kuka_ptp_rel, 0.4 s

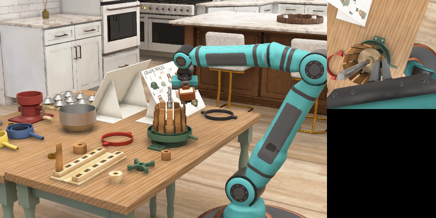R joints 8 -30 126 -17 75 -116, 375 -108 192, 12 -30 -95, -93 -36 0, 6. Camera -358 1987 798, 35 -89 -28, -93 -37 0

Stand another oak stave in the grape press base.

PTP_REL {A1 -0.06, A2 -0.08, A3 1.05, A4 -0.09, A5 -0.91, A6 0.36}
GRIP(0.0)
